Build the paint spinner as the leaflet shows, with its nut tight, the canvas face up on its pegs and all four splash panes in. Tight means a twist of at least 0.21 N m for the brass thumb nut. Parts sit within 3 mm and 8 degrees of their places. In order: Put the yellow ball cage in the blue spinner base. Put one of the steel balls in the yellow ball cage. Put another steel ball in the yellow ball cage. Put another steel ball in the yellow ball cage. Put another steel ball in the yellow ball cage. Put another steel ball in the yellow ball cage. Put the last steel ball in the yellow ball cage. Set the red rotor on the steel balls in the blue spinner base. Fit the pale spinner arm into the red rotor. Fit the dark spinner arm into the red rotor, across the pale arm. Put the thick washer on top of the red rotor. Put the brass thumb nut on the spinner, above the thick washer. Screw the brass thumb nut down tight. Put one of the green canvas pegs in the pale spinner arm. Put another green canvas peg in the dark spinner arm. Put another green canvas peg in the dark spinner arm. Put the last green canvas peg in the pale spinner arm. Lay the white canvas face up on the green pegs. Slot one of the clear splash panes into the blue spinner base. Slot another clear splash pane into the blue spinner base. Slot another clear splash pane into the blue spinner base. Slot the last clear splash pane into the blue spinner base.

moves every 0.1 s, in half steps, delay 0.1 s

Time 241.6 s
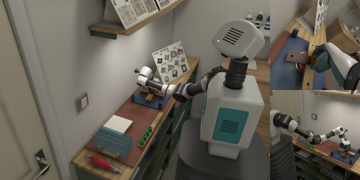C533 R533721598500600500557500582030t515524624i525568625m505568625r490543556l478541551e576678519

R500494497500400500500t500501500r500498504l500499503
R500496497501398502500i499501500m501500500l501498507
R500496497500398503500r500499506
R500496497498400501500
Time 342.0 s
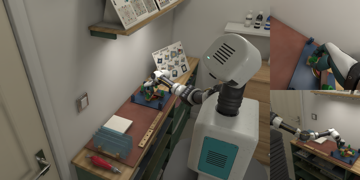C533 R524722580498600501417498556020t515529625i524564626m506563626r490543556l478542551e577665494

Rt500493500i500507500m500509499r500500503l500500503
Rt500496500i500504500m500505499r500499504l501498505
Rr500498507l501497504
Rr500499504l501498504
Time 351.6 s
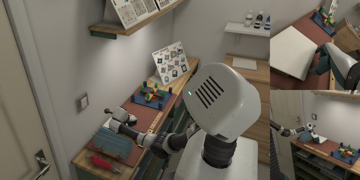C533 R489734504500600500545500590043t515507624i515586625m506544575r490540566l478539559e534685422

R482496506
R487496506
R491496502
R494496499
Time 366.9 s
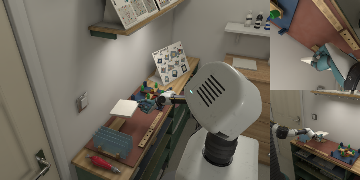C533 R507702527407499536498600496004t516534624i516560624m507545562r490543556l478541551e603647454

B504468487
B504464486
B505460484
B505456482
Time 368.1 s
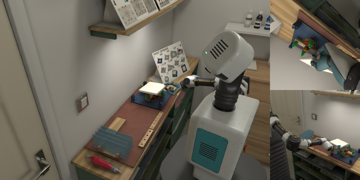C533 R558702582413499550497600496003t517534623i516560624m507545562r490543556l478541551e641647495

B505456482
R498494494 B505459483
B504463485
Rt503517493 B504467486
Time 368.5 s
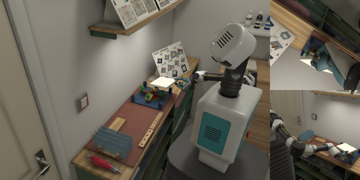C533 R578703600416499554497600496003t517534623i516560624m507545562r490543556l478541551e656647508

B503472488
B503478491
B502483493
B502489495
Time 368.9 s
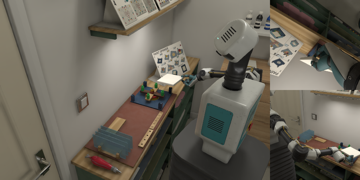C533 R591703611418499557496600496003t516535623i516561624m507545562r490543556l478541551e666647515

hold
hold
hold
hold
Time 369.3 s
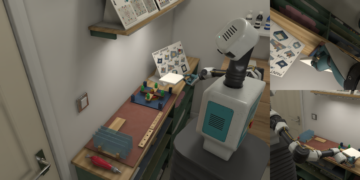C533 R594702613418499558496600496003t516535623i516561624m507545562r490543556l478541551e669647517

hold
hold
hold
hold
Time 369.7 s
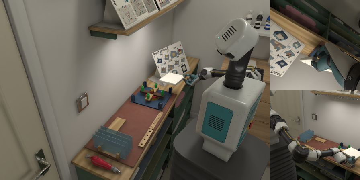C533 R594702613418499558496600496003t516535623i516561624m507545562r490543556l478541551e668647517

hold
R488496494501498502500
R477498493501496504500
R464502490501496504500
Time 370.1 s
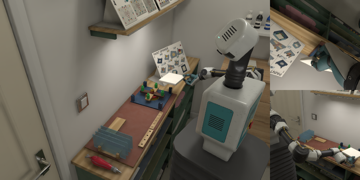C533 R594702613418499557496600496003t516535623i516561624m507545562r490543556l478541551e668648517

R456504489502494506500
R443504486503492508500
R435504485503490510500
R428506483503488510500
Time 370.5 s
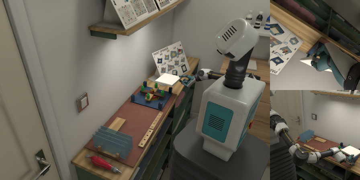C533 R585704611416495553492600497003t516535623i516561624m507545562r490543556l478541551e664659515

R422508482503488510500
R420508482503488510500
R426506484503488510500
R435506485502490509500
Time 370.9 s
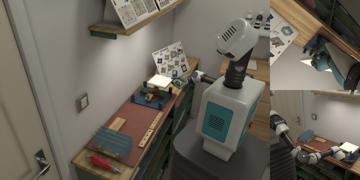C533 R569706607412488546485599499003t516535623i516561624m507545562r490543556l478541551e652671514

R445506485501492507500
R456506486501492507500
R466508489499494506500
R481510495
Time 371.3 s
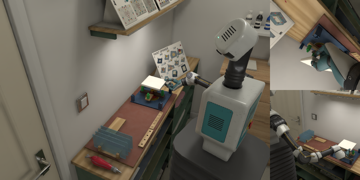C533 R557708605410482539480598498003t515535623i516561624m507545562r490543556l478541551e642678513

R492512496
R499508496
R499500496
hold
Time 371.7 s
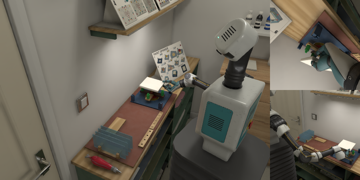C533 R554711604410481538479598498003t515535623i516561624m507545562r490543556l478541551e638679513

hold
hold
hold
hold
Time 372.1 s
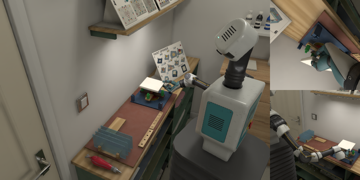C533 R554711604410481539479598498003t515535623i516561624m507545562r490543556l478541551e638680513

hold
hold
hold
hold
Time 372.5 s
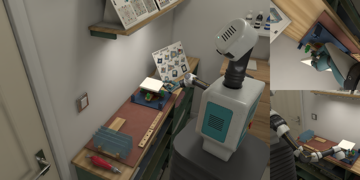C533 R554711604410481539479598498003t515535623i516561624m507545562r490543556l478541551e638679513

hold
hold
hold
R500498497500500500500
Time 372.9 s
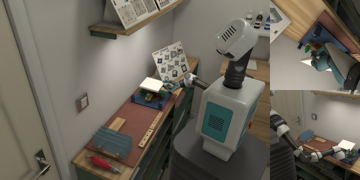C533 R554711604410481539479598498003t515535623i516561624m507545562r490543556l478541551e638679513

R500500497500500497500
R499502496500502497500
R499500496500502497500
R500502497498502497500
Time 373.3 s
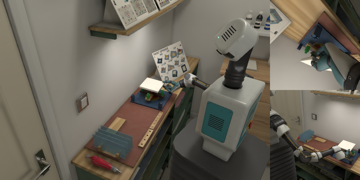C533 R554712604410483539480598498003t515535623i516561624m507545562r490543556l478541551e638680512

R500500497498502497500
R498500497500502497500
R499500496500502497500
R500500497
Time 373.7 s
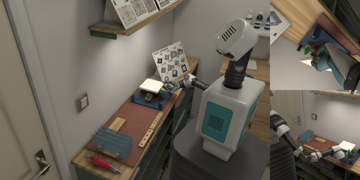C533 R554713604410486540483599497003t515535623i516561624m507545562r490543556l478541551e637681512

hold
R499498498500500500500
hold
R499496496
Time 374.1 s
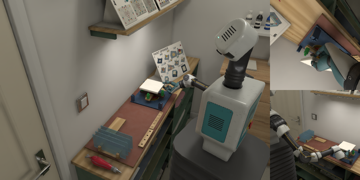C533 R555714604410487541484599497003t515535623i516561624m507545562r490543556l478541551e637681512

hold
hold
hold
hold
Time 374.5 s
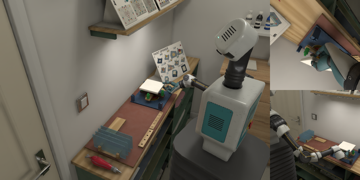C533 R555714604410487541484599497003t515535623i516561624m507545562r490543556l478541551e637681512

hold
hold
hold
hold
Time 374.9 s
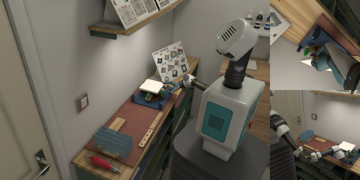C533 R555714604410487541484599497003t515535623i516561624m507545562r490543556l478541551e637681512

hold
hold
hold
hold
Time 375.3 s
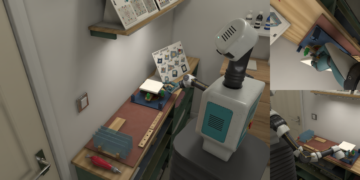C533 R555714604410487541484599497003t515535623i516561624m507545562r490543556l478541551e637681512

R499500498499500498500
R498502497
R498504497
R499506498
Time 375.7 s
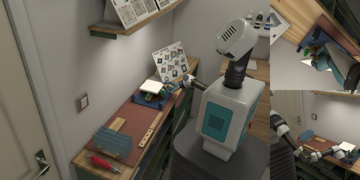C533 R554714604410488541485599497003t515535623i516561624m507545562r490543556l478541551e636681512

R500506497
R500504497
R499504496t503516494i502486495
R499504496
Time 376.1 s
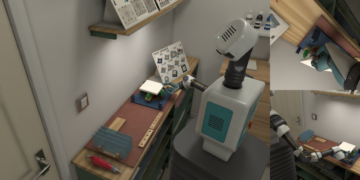C533 R554717604410488541485599497003t515535623i516561624m507545562r490543556l478541551e636682512

R500506497
R500504497
hold
hold
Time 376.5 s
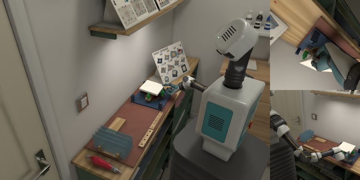C533 R554718604410487541485599497003t515535623i516561624m507545562r490543556l478541551e635682512

hold
hold
hold
R499492498500500497500
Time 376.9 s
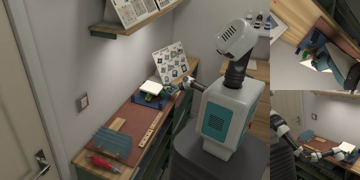C533 R554719604410488541485599497003t515535623i516561624m507545562r490543556l478541551e635682511

R499490498499500496500
R499486498498500494500
R500486497499500493500
R500486497501498494500
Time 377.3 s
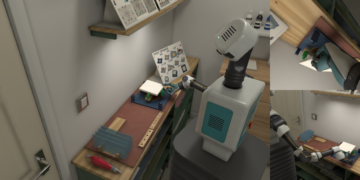C533 R554718604409491541488599496003t515536623i516561624m507545562r490543556l478541551e635682512

R500488497501498494500
R502486499501500494500
R500488497499500496500
R500494497499500496500
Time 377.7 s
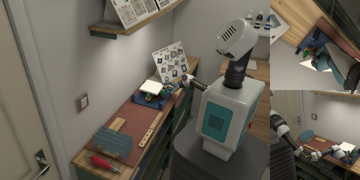C533 R555716605409494540492600496003t515536623i516561624m507545562r490543556l478541551e635681512

R498500497
R498506497
R499506498
R500506497
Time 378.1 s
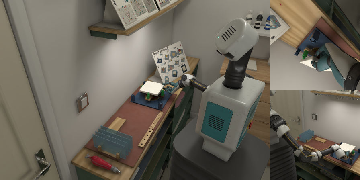C533 R554717605408497540494600496003t515535623i516561624m507545562r490543556l478541551e634682512

R500506497
R499504496
hold
hold
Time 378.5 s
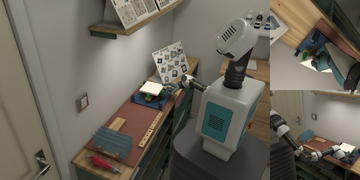C533 R555718605409496540494600496003t515535623i516561624m507545562r490543556l478541551e633682512

hold
Rt504515495
Rt502507498i501493498
Rt499500500i500501500
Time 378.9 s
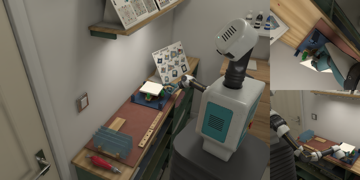C533 R555718605409496540494600496003t515535623i516561624m507545562r490543556l478541551e633682512

Rt500498500i500503500
Rt500497500i500504500
hold
Ri500501500
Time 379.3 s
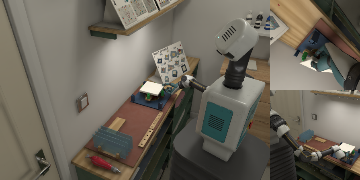C533 R555719604409496540494600496008t515532623i516564624m507545562r490543556l478541551e633682512

R505496496i500499500
R511494494i500499500
R521494491
R527496489t500498500i500501500m500499503r500499502l500499502
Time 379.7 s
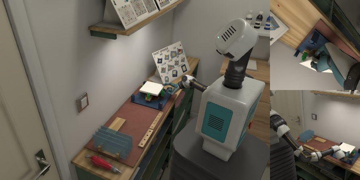C533 R556719604409496540494600496009t515531623i516564624m507545562r490543556l478541551e635682512

R534496488t500496501i500502501m500499507r500496503l500499504
R537496486i500503501m500498507r500499505l500499503
R530494486500496497500t500497501m500500506r500499503l501499505
R512492493497490492500i499501500m500500505r500501505
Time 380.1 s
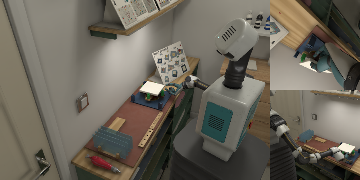C533 R562719602409496540494600496012t515528624i516566625m507543569r490540559l478540554e643680511

R499488496494486487500m500500502l501499504
R494486499495482481500m499500502r500500503l500500502
R494484499494476477500r500500502l500500501
R493480498493470472500
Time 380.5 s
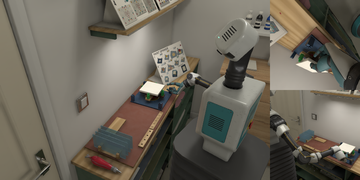C533 R564717601405506532504600493014t515526624i515568625m506543573r490541564l479539559e643677513

R493478498495468468500r500499501
R493480498497468467500
R490480497498468466500
R488480497498468466500
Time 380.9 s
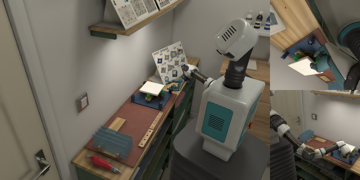C533 R563715601404527510526596493015t515526624i515568625m506543574r490540566l479539559e631674520

R488480497501468466500
R489478496504468466500
R491480495506468465500
R488480494507468467500
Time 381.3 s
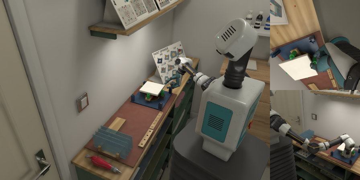C533 R561712600414550488550587502015t515526624i515568625m506543574r490540566l479539559e614669525

R487480493510466467500
R487480493512466467500
R487480493515466468500
R488480491516468469500
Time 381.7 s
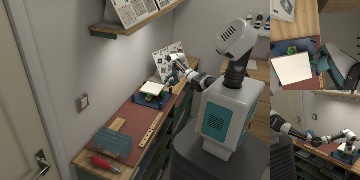C533 R560709599433569473566572522015t515526624i515568625m506543574r490540566l479539559e598662527

R487480490516468469500
R487482490518468471500
R487482490522466473500
R490482490523468474500
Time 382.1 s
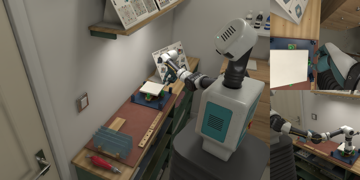C533 R558707598457585469572553545015t515526624i515568625m506543574r490540566l479539559e589661524

R490482490524468476500
R489484489524468476500
R489484489524470479500
R491484489524470481500
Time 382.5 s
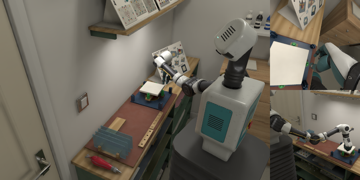C533 R557704596480595477565530569015t515526624i515568625m506543574r490540566l479539559e585667518

R493486491522474485500
R493488491520478487500
R493490491518480491500
R495492491515484493500
